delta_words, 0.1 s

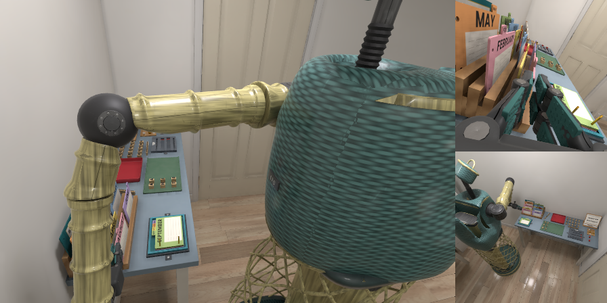R -310 695 499, -20 17 96, 97 -12 22, 8. Base. Camera 1596, 4 50 87, 100 -8 0

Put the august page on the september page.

R left 2 down 2 away 8 open 1 B500500500
